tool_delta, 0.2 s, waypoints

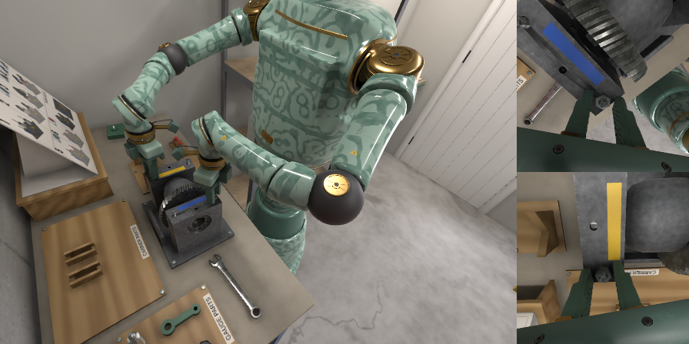R -258 518 520, 0 100 0, 73 0 -68, 27. L -67 517 447, 0 100 1, 34 -1 94, 27. Base. Camera 1501, 8 68 73, 99 -11 0

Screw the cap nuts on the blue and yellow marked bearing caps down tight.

R500500500500500390500 L500499501500500389500 B500500500
